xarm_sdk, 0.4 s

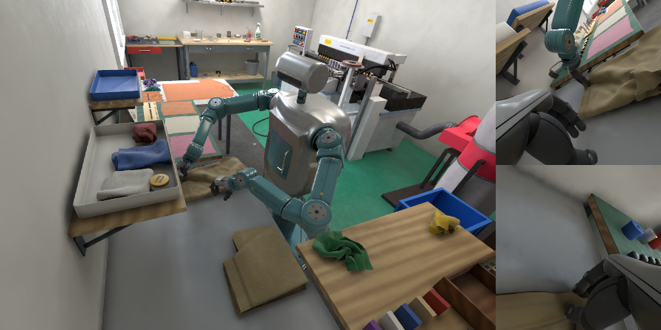R 585 -191 17, -8 8 -99, 73 -68 -11, 3, tips 16 39 122, 21 55 124, 4 58 124. L 454 91 123, 8 -11 -99, -56 81 -14, 30, tips 15 -24 124, 21 -69 125, 4 -70 126. Base. Camera 683 816 860, -35 -73 -59, -92 38 7
right.set_servo_cartesian([585.0, -191.1, 17.1, -173.4, -0.2, 46.8])
right.set_gripper_position(25)
right.move_thumb(16.2, 39.1, 122.1)
right.move_index(20.9, 55.4, 124.0)
right.move_middle(4.0, 58.5, 123.9)
left.set_servo_cartesian([453.9, 91.1, 122.6, -171.9, 0.3, -145.3])
left.set_gripper_position(267)
left.move_thumb(15.3, -24.3, 124.5)
left.move_index(21.1, -69.2, 125.2)
left.move_middle(3.9, -69.7, 125.5)
base.move(0.0, 0.0, 0.0)

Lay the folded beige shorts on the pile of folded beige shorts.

right.set_servo_cartesian([581.2, -187.9, 15.4, -170.9, 0.0, 46.8])
right.set_gripper_position(0)
right.move_thumb(18.5, 64.4, 110.1)
right.move_index(20.2, 37.3, 115.9)
right.move_middle(4.8, 48.9, 120.5)
left.set_servo_cartesian([454.2, 90.9, 122.5, -171.9, 0.2, -145.3])
left.set_gripper_position(268)
left.move_thumb(15.3, -24.4, 124.5)
left.move_index(21.2, -70.0, 125.5)
left.move_middle(4.3, -70.3, 124.7)
base.move(-0.2, 0.0, 0.0)
